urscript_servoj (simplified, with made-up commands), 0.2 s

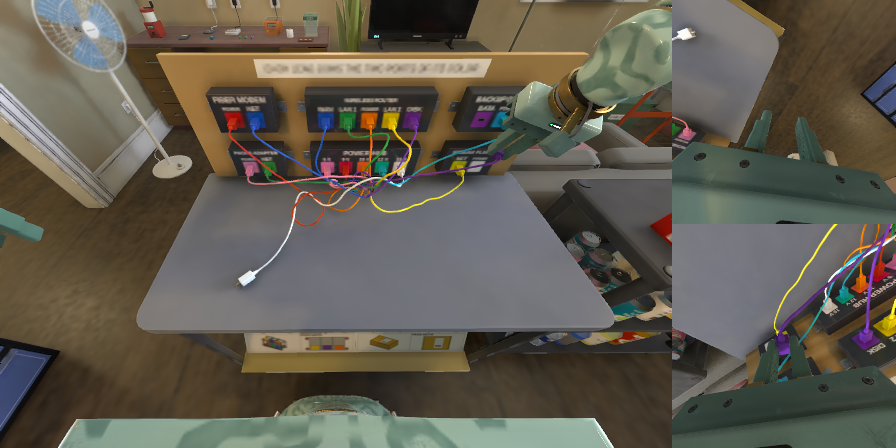R joints 126 64 -110 110 -116 81 -138, 540 -314 219, 45 9 -89, 27 93 23, 16. L joints 73 102 -47 129 -120 113 -172, 342 447 218, 20 6 -98, -27 96 0, 34. Torso joints 307. Base. Head 0 51. Camera 154 0 476, 63 0 -78, 0 -100 0
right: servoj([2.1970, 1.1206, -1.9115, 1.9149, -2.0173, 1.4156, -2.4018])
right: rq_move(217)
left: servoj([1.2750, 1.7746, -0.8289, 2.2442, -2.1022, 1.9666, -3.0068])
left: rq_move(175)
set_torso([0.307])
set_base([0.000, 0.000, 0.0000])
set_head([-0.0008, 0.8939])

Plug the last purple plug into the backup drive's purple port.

right: servoj([2.1870, 1.0651, -1.9497, 1.8170, -2.0816, 1.3567, -2.6665])
right: rq_move(255)
left: servoj([1.2778, 1.7766, -0.8312, 2.2449, -2.1005, 1.9649, -3.0072])
set_base([0.000, 0.000, -0.0001])
set_head([0.0008, 0.8933])
